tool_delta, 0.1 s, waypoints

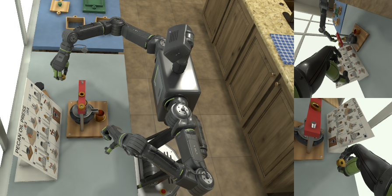R -271 1275 1154, -1 100 0, -43 0 -90, 23, tips 15 26 124, 23 64 125, 6 64 125, -10 42 57, -22 41 51. L -10 1156 689, -62 78 -6, 11 1 -99, 33, tips 15 -14 109, 16 -81 110, 6 -43 74, -10 -40 66, -21 -39 60. Base. Camera 1447, 11 77 63, 99 -15 0

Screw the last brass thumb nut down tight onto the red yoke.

R591514424500500459486t501511498i499494498m500496499r500500500l500500500 L500501500500500500501t500500500i500500501m500500499r500501499l500499498 B500500500
